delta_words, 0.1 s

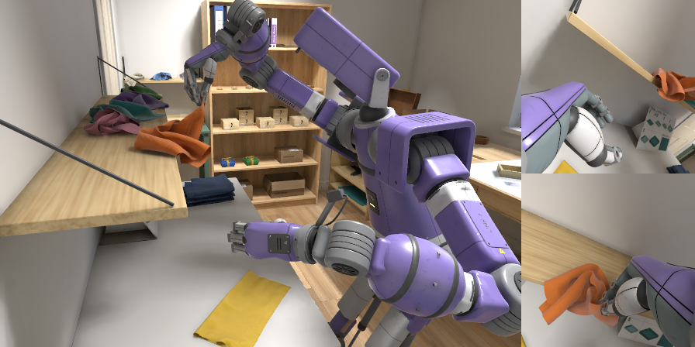R -140 134 896, -1 99 -12, -100 -2 -6, 0, tips 14 46 125, 22 51 126, 4 51 126, -12 46 122. L -7 346 659, -25 33 91, 97 3 26, 40, tips 15 -20 124, 21 -74 125, 4 -74 125, -12 -75 122. Base. Camera 1460, 1 33 94, 100 -2 0

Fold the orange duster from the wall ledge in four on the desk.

R right 15 down 7 away 5 tipaway 4 ccw 6 open 1t506536481i497476488m501487493r500501500 L right 7 down 28 away 5 tipaway 7 tipleft 1 open 1t500500500 B500500500
